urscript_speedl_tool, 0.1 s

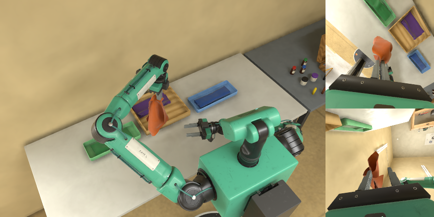R 104 1340 959, -98 -7 -17, 17 1 -99, 47. L -41 1077 975, 0 100 0, 40 0 92, 4. Base. Camera 1566, -2 77 64, 100 2 0

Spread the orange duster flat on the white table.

speedl(in_tool([0.035, 0.030, 0.038, 0.11, -0.09, -0.01]), a=5) # right
rq_move(150) # right
speedl(in_tool([0.001, 0.013, -0.022, 0.01, -0.01, -0.66]), a=5) # left
rq_move(253) # left
set_base([0.000, 0.000, 0.00])
